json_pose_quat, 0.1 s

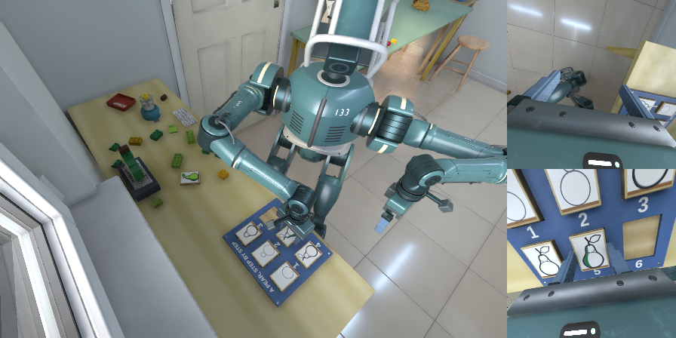R 408 41 26, 0 0 -100, -45 -89 0, 54. L 289 299 139, 4 8 -100, 89 -45 0, 110. Base. Camera 797 42 798, -59 -22 -78, -40 91 5
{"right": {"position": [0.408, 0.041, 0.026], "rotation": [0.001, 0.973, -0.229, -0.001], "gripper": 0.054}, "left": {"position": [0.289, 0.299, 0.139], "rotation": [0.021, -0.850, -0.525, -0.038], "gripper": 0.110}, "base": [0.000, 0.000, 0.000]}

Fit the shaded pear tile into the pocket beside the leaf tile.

{"right": {"position": [0.409, 0.042, 0.021], "gripper": 0.074}, "left": {"position": [0.290, 0.300, 0.139]}}
